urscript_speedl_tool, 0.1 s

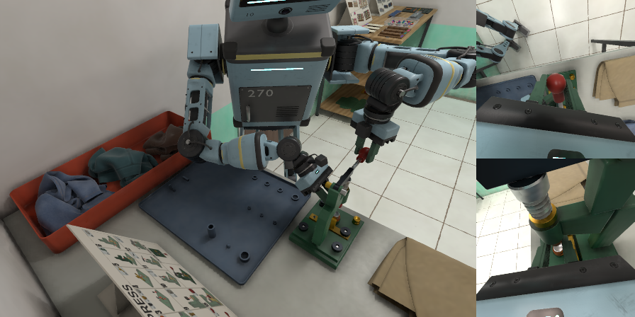R 256 603 506, 61 58 -54, -66 0 -75, 23. L 339 492 590, 1 100 1, 42 0 -91, 33. Base. Camera 701, -3 64 77, 100 5 0

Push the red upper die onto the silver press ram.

speedl(in_tool([-0.021, 0.003, 0.015, -0.01, -0.05, 0.01]), a=5) # right
rq_move(255) # right
speedl(in_tool([0.006, 0.005, 0.003, 0.01, 0.01, -0.12]), a=5) # left
rq_move(255) # left
set_base([0.000, 0.000, 0.00])
